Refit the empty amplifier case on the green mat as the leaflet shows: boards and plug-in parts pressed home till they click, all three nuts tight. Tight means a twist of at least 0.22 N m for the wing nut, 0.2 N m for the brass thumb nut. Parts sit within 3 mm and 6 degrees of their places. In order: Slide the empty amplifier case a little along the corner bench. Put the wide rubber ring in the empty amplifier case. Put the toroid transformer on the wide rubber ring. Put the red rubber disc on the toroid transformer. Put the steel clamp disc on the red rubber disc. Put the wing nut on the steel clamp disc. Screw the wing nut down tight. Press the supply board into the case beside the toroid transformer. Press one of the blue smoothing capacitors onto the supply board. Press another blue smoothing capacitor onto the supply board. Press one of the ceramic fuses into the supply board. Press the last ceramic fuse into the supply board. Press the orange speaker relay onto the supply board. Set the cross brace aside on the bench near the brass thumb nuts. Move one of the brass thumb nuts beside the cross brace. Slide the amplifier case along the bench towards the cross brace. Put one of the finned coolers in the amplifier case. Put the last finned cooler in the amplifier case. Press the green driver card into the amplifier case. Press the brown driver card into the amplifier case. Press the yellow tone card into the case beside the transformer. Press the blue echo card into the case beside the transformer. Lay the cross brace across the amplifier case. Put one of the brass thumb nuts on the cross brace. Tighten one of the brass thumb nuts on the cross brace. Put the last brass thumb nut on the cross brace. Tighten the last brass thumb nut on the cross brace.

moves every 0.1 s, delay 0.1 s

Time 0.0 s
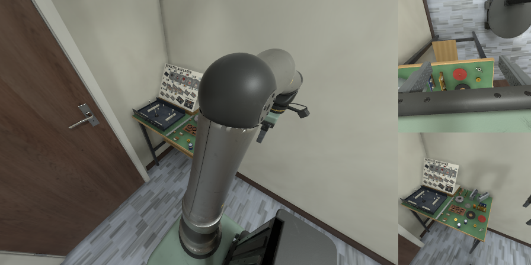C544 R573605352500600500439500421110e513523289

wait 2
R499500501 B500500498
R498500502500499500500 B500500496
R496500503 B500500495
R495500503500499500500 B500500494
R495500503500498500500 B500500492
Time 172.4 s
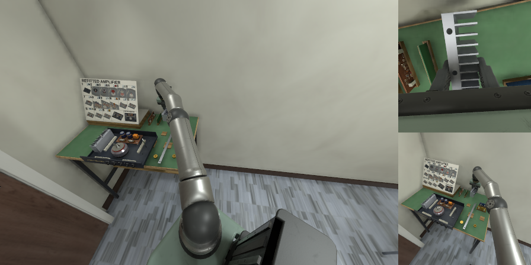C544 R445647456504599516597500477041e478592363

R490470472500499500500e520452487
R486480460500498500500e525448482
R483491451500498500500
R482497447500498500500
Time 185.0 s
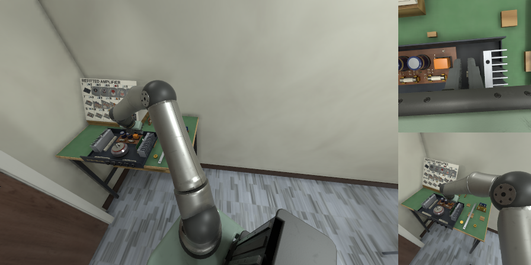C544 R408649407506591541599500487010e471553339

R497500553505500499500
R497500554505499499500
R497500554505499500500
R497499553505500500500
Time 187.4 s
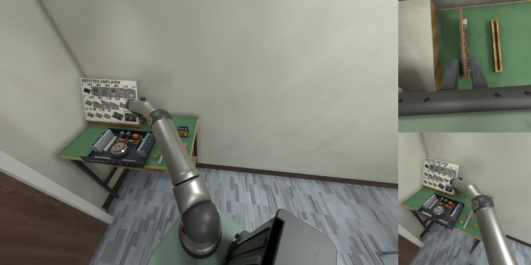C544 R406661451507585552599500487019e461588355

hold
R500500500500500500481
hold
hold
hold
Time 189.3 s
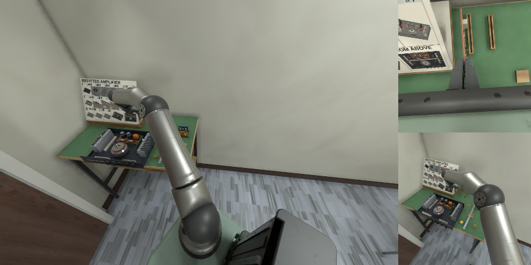C544 R397636430507585553599500487002e462565344

R477500454e491485483
R473500455
R469500458
R466501461
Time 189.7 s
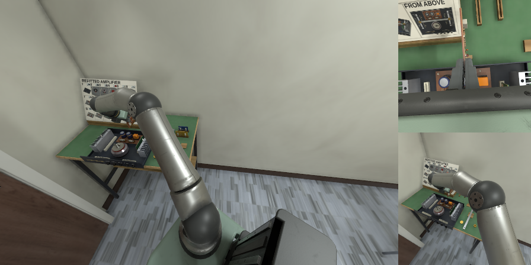C544 R387636412507585552599500487002e458560338

R462500464
R459500467
R459502469
R460505471
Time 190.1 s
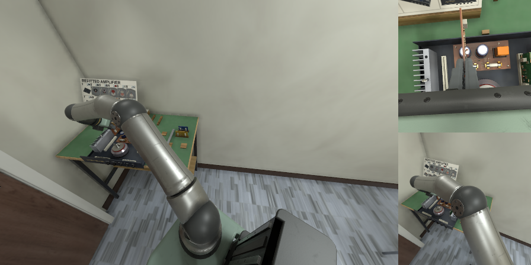C544 R370636397507585552599500487002e448563331

R464513474
R472523480
R482530488500500500500e483523498
R491532494e490520503
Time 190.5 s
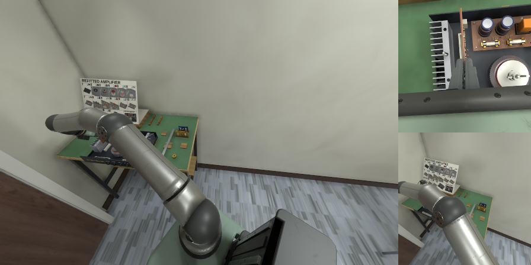C544 R355645386507585552599500486002e434575327

R496525498
R499512499
hold
hold
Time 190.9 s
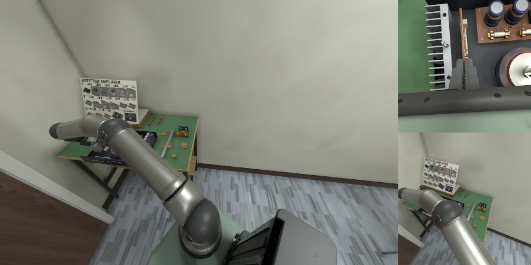C544 R354652386507585552599500487002e433578327

R500499500
hold
hold
R500499500
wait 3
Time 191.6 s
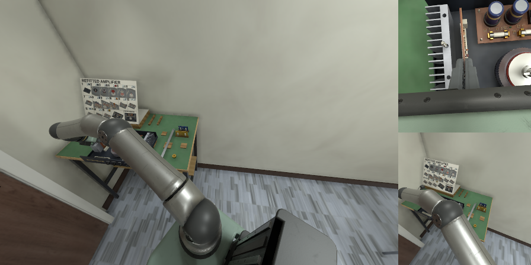C544 R354652385507585552599500487002e433578327

R500504500500500499500
R500508500
R500510500
R500508500501500500500
R500505500
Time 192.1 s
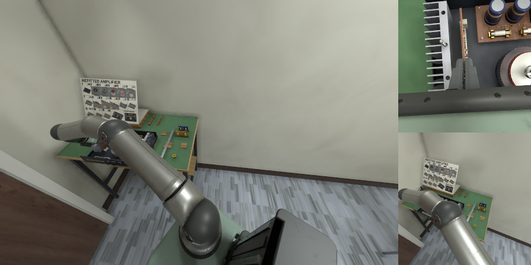C544 R354654385508585552599499487002e432579327

hold
hold
hold
R500501500500500500515
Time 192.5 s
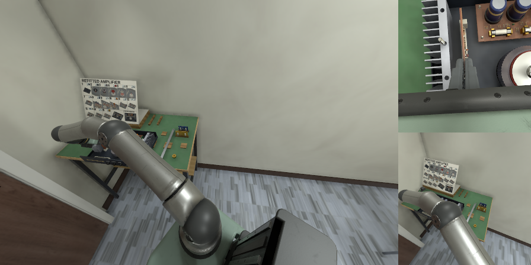C544 R354655385508585553599499487002e432580327

R500501500500500500508
R500500502
R501497509
R502496516
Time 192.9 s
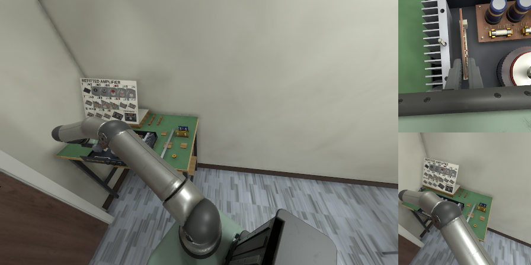C544 R354655386508585553599499487010e432580327

R503499521
R503502522
R502507514
R500511505500500500500
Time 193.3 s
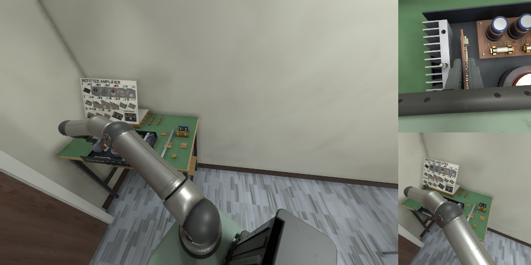C544 R355656395508585552599499486010e432584330

R500508500
R500503500
hold
hold
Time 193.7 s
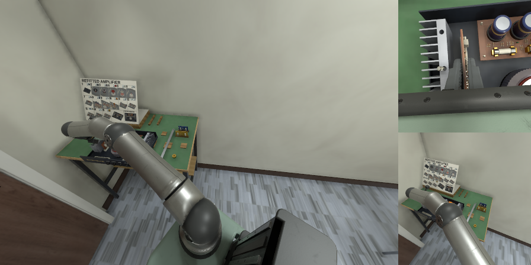C544 R355658395508585552599499486010e431586330

hold
hold
hold
R500501500
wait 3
R500500500500500500490
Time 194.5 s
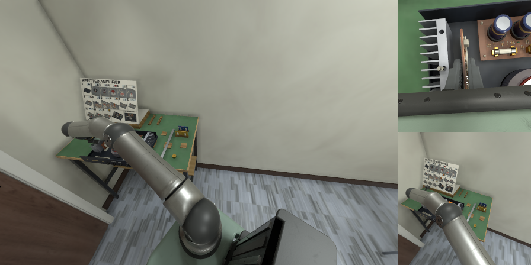C544 R355658395508585552599499486010e431586330

hold
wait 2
R500501500
R500503500
R500505501
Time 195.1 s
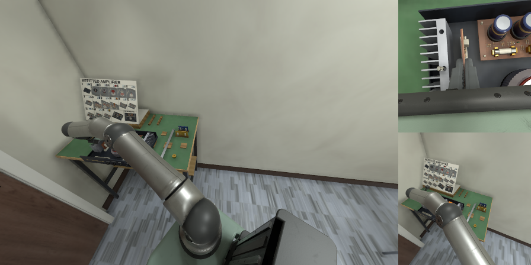C544 R355659395508585552599499486002e431586330

R500507501
R500507502
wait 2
R500504501
R500502500
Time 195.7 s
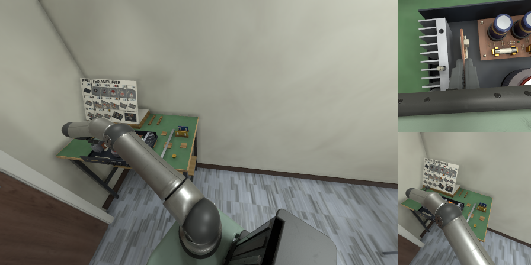C544 R355659395508585552599499486002e431586330

hold
hold
R500501500500500500514
R500501500500500500507
hold
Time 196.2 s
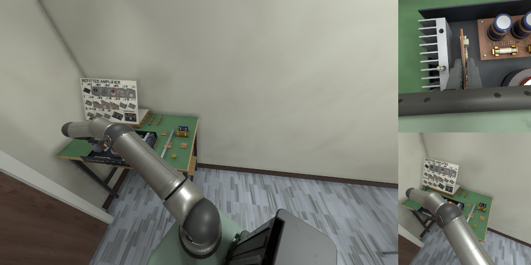C544 R355659395508585552599499486016e431586330

hold
R500491500
R500474500
R507466501499502500500
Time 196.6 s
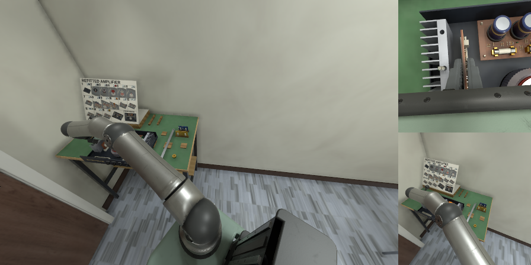C544 R355656395508585552599499486008e431585330

R518471503498507501500
R530481505496511502500
R540492506495515503500
R545499507495517503500e528479514
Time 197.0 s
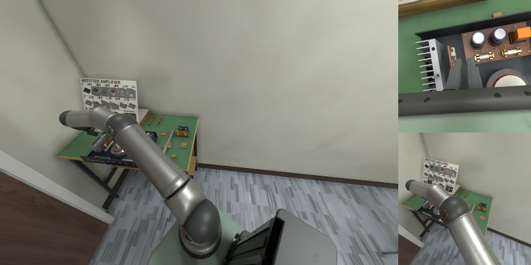C544 R368645397513588546596501471008e440573332

R546501507494517503500
R546501507494517503500
R546500507494518503500
R545501507494518503500
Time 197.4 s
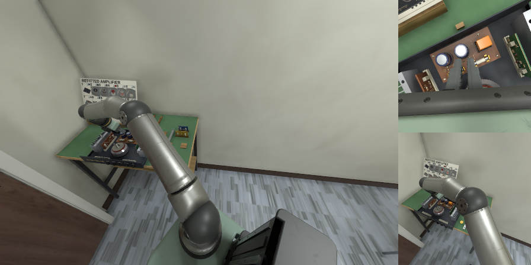C544 R385645399518591536587502450008e449567336

R545501506494517503500
R545500506494517503500
R545500506494517502500
R545501507495517503500
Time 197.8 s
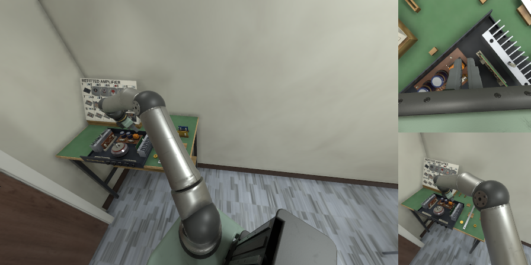C544 R405646402522595523570501429008e461560340

R544500507496517504500
R545500507497517505500
R544501508498517506500
R544500508498517506500e532489502
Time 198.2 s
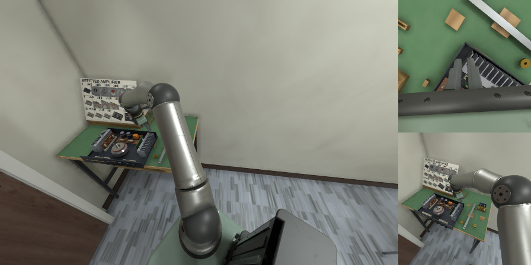C544 R425646405519597512549501413008e474555341

R543500507498517506500
R543500507498517506500
R543500508498517506500
R543500509498517506500
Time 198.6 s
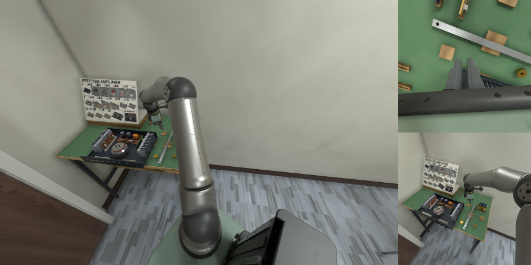C544 R444646408512599506524502403008e487550341

R543501508498517506500
R543503507498517506500
R542506508499517506500
R533514507499513504500
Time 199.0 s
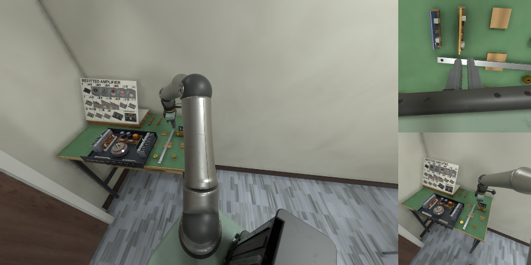C544 R464647412504600501498501400008e498548340

R519524504499508502500
R508523502
R503512500500501501500
hold
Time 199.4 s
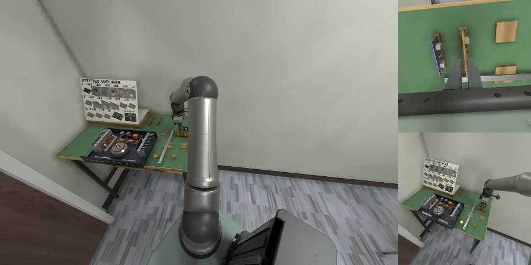C544 R471655413501600500487500401008e503550342

hold
hold
hold
R500500500500500500511
hold
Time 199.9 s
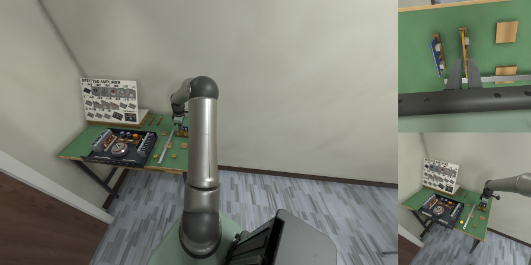C544 R471656413500600500487500401016e504550343

hold
hold
R500501500
R500509500
R500517499
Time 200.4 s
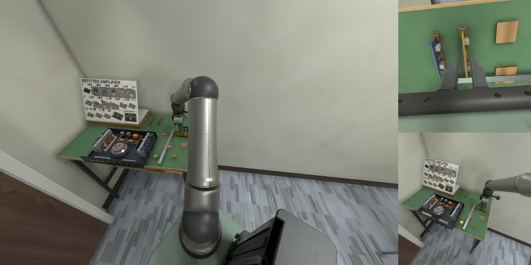C544 R471656413500600500487500401019e504550343

R500520500
R500518500
R500511500
hold
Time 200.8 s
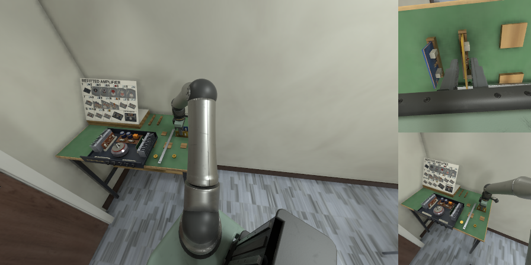C544 R471664413500600500487500401019e503554345

hold
hold
R500500500500500500481
hold
hold
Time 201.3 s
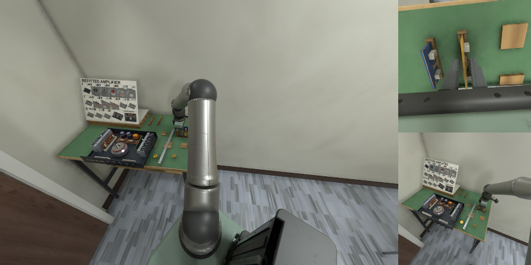C544 R471664413500600500487500401002e503554346

hold
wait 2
R500492500
R500478500
R500468500
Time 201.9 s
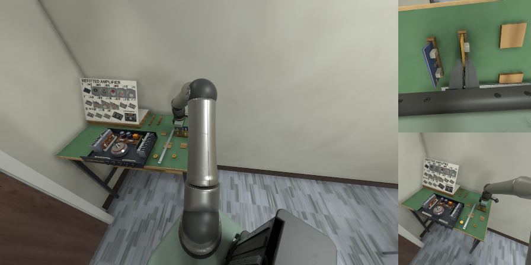C544 R471662413500600500487500401002e503553345

R500466500e505488489
R500467500
R500467500
R497467499
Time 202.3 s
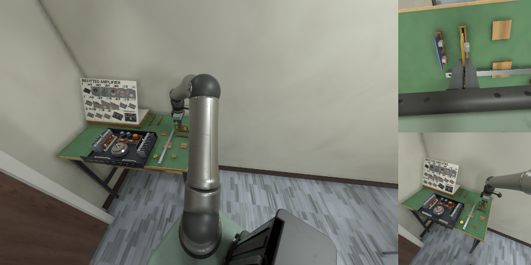C544 R471647413500600500487500401002e505548340

R493469497
R481477492
R464489484
R452498479
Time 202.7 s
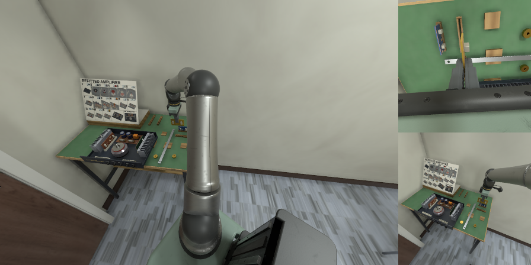C544 R465635410500600500487500401002e503543335

R450501478
R450500478
R450500478
R450500478
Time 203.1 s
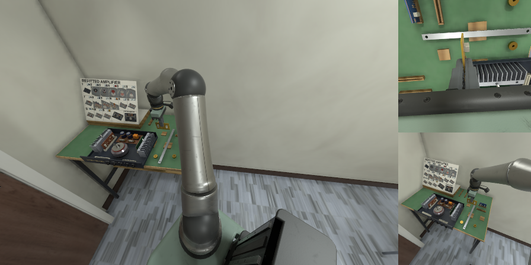C544 R443635401500600500487500401002e493542333

R450500478
R450500478e477507501
R450500478e476509502
R450500478e473509501
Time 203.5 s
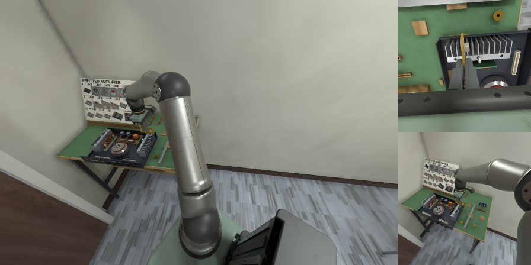C544 R418635390500600500487500401002e480545333

R450500478500500500500e471509500
R450500478e470512500
R450500478500500500500
R451500478
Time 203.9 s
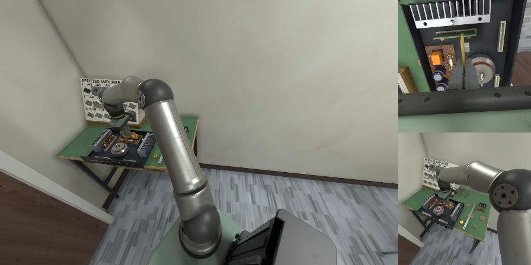C544 R398635381501600500487500401002e470548333

R450500478
R450500478
R450501477500500500500
R453505479
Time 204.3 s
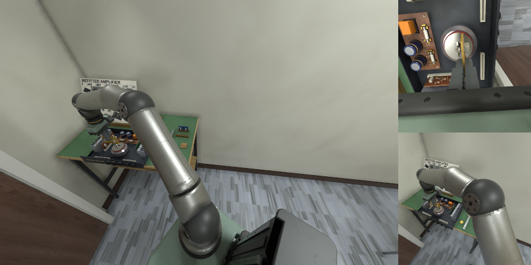C544 R373635371501600499487500401002e451558330

R457513481
R466523486
R478532491
R488536495
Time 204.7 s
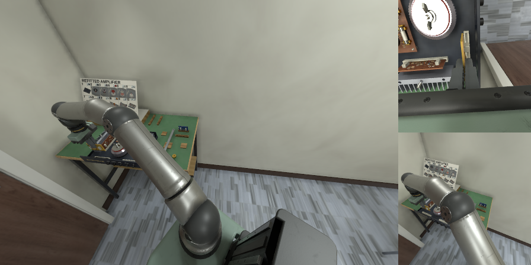C544 R359643365501600500487500401002e441568329

R496535498
R499526499
R500511500
hold
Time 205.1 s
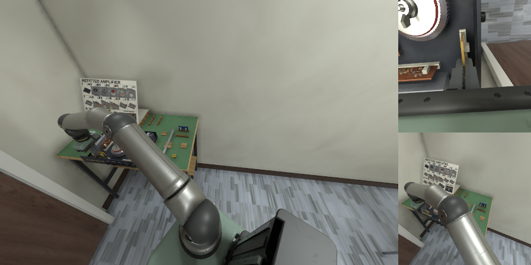C544 R357656364501600500487500401002e437574329

hold
R500503501
R500507501500501500500
R500509500
R500508499
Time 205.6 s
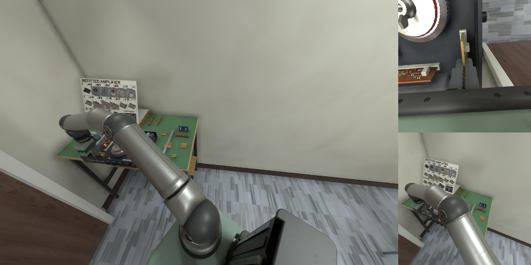C544 R357657364501600500486500401002e437575330

R500509500
R500508500
R500507500
hold
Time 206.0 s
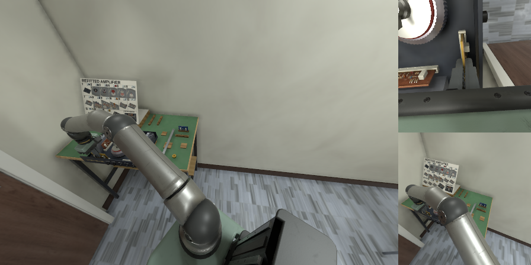C544 R357660364501600500486500401002e436576330

hold
R501504501
R500502501
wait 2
R500502500500500500515
R500502500500500500508
hold
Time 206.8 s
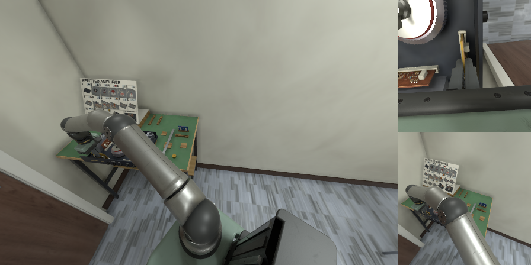C544 R357660364501600500486500401010e436576330

hold
R500499500
hold
R500491500
R500475500e504492500
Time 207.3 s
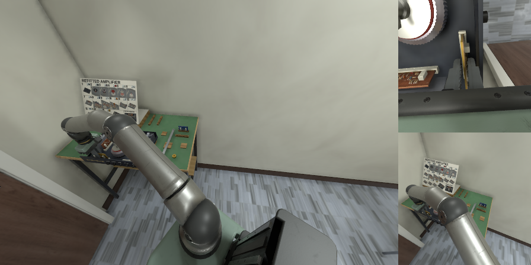C544 R357660364501600500486500401010e436576330

R504463502
R512462507
R523471513
R536486520
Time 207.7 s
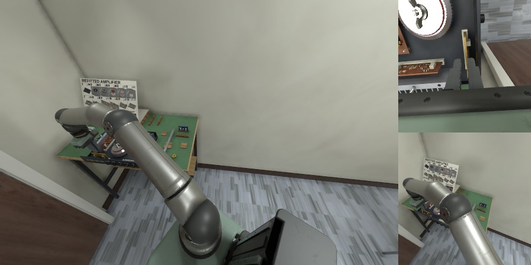C544 R360645366501600500486500401010e442567330

R545497525
R547500526
R546500525
R547500526
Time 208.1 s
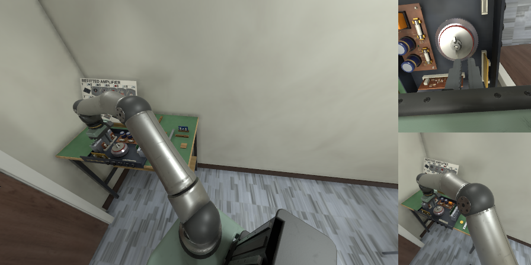C544 R377643375501600500486500401010e453560333

R547500526
R547500526e531490509
R546500525500499500500
R547500526
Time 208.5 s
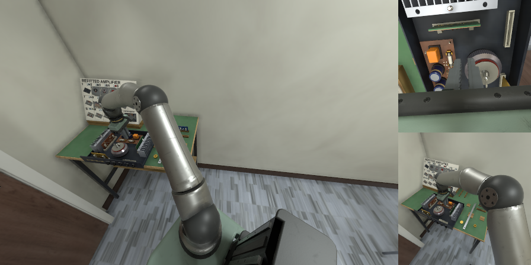C544 R398643386501600500486500401010e467554337

R546500525
R547500526
R547500526
R547500526
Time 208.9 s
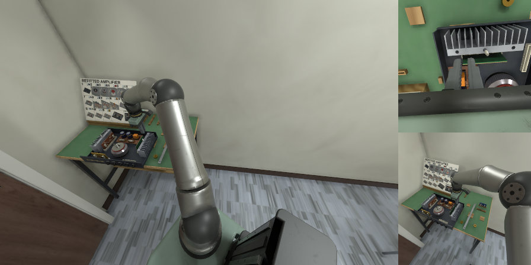C544 R419643397500600500487500401010e479551339

R547500526
R547500526
R547500526
R546500525e524504508
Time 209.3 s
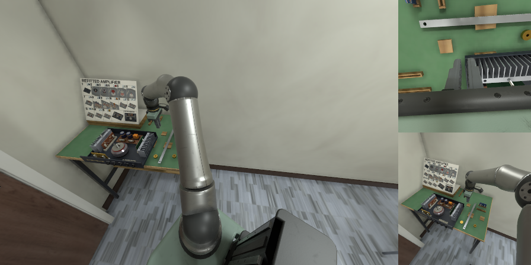C544 R440643409500600500487500401010e489550341

R546500525e524506508
R546500526
R543506524
R538516521
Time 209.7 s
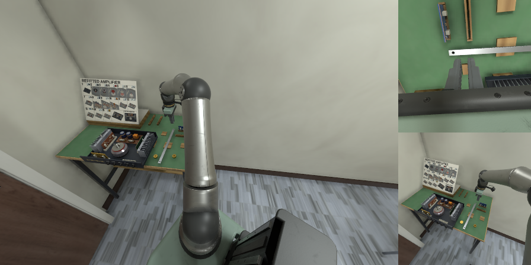C544 R460643420500600500487500401010e499553345

R527524515
R514529508
R506524503
R502512501
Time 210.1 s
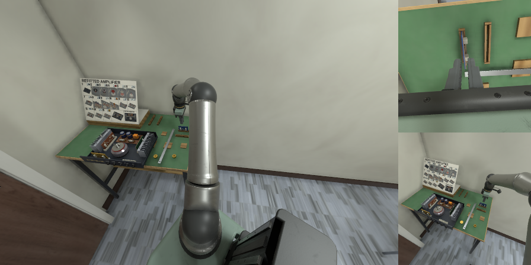C544 R473654426501600499487499401010e504559350

hold
hold
hold
R500500500500500500509
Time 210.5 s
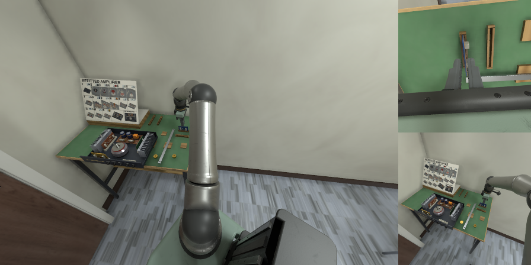C544 R473655426501600500487500401010e504560350

hold
hold
hold
R499505500
R499514499500499501500
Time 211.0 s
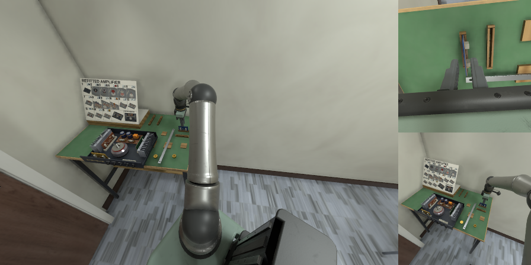C544 R473655426501600500487500401019e504560350

R500520499
R501520500
R499515500
hold
